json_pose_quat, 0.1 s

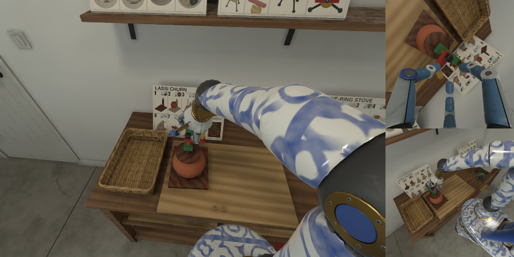R 473 202 364, 43 22 -88, 86 19 47, 43, tips 0 -29 147, 25 15 146, -26 15 146. Base. Camera 21 159 826, 70 7 -71, 9 -100 0
{"arm": {"position": [0.473, 0.202, 0.364], "rotation": [0.108, 0.594, 0.764, 0.225], "gripper": 0.043, "thumb": [0.000, -0.029, 0.147], "index": [0.025, 0.015, 0.146], "middle": [-0.026, 0.015, 0.146]}, "base": [0.000, 0.000, 0.000]}

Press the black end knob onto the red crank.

{"arm": {"position": [0.451, 0.192, 0.373], "rotation": [0.155, 0.572, 0.736, 0.327], "index": [0.026, 0.014, 0.146]}}
